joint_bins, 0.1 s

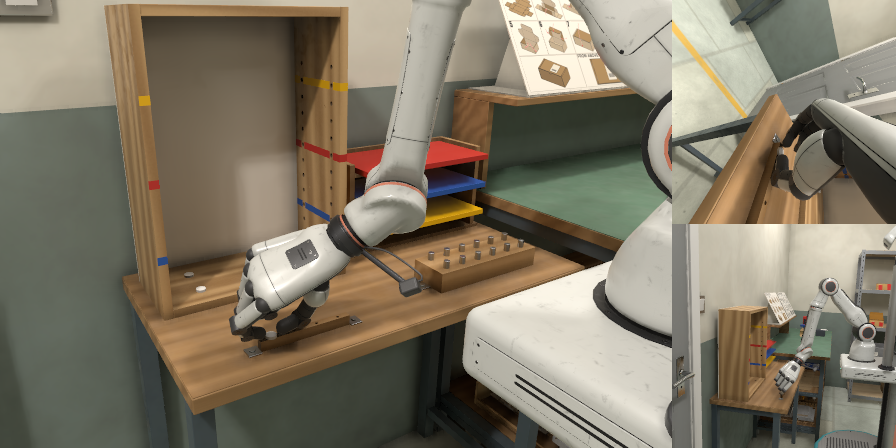R joints -16 37 132 -38 -49 -16, 516 256 21, 49 7 -87, 0 100 8, 6, tips 24 47 154, 25 87 157, 9 62 105, -14 57 94, -30 56 84. Torso joints 515. Base. Camera -181 561 480, 80 -49 -35, -52 -85 0

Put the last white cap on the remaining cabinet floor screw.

128 127 129 127 128 129 12 129 128 129 128 128 128 128 128 128 128 128 128 128 128 128 128 128 128 128
